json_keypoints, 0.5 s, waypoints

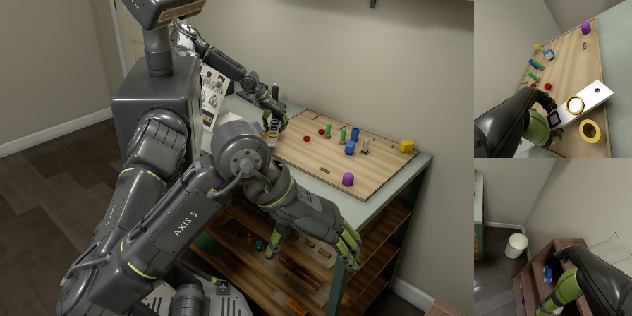R 315 -461 358, 0 0 -100, 100 0 0, 96, tips 15 -12 123, 21 106 124, 4 106 125, -13 107 122, -28 104 102. L 346 478 58, 0 0 -100, -99 15 0, 35, tips 15 -20 124, 23 -70 125, 6 -70 125, -10 -40 59, -21 -40 54. Base. Camera 213 -867 801, -1 84 -55, 100 1 -1
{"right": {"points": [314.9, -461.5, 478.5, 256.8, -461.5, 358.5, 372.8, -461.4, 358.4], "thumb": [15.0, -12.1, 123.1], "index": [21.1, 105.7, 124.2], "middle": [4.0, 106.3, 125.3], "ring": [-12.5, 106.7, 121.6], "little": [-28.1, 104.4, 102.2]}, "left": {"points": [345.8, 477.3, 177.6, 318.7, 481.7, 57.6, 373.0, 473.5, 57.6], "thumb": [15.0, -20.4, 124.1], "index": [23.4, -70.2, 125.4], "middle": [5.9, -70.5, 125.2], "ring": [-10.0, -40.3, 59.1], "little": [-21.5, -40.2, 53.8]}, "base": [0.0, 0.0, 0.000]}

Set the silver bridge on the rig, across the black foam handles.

{"right": {"points": [314.2, -461.5, 478.5, 256.2, -461.7, 358.5, 372.2, -461.6, 358.5], "thumb": [14.9, -12.0, 123.1]}, "left": {"points": [342.2, 546.2, 244.7, 321.8, 546.0, 124.7, 361.7, 547.5, 124.6], "thumb": [16.2, -38.6, 120.0], "index": [22.4, -60.5, 123.1], "middle": [5.6, -62.1, 122.7], "ring": [-9.9, -41.4, 56.4], "little": [-21.6, -41.5, 51.3]}, "base": [0.0, -0.1, 0.000]}
